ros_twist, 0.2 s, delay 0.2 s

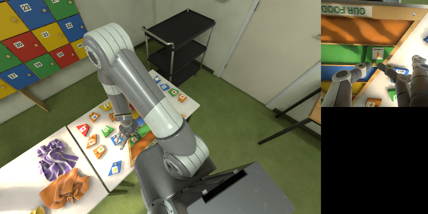R 386 151 56, 0 2 -100, -28 96 2, 15, tips 0 -21 175, 30 107 171, 0 17 178, -30 107 171. Base. Camera 2 126 945, 47 -24 -85, -45 -89 0

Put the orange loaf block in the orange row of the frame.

twist: {linear: {x: 0.092, y: 0.202, z: 0.066}, angular: {x: 0.00, y: -0.02, z: -0.16}}
gripper: {position: 0.031}
thumb: {thumb_x: 0.000, thumb_y: 0.000, thumb_z: 0.000}
index: {index_x: 0.000, index_y: 0.024, index_z: -0.017}
middle: {middle_x: 0.000, middle_y: 0.000, middle_z: 0.000}
ring: {ring_x: 0.000, ring_y: 0.024, ring_z: -0.017}
cmd_vel: {linear: {x: 0.000, y: 0.000}, angular: {z: 0.00}}
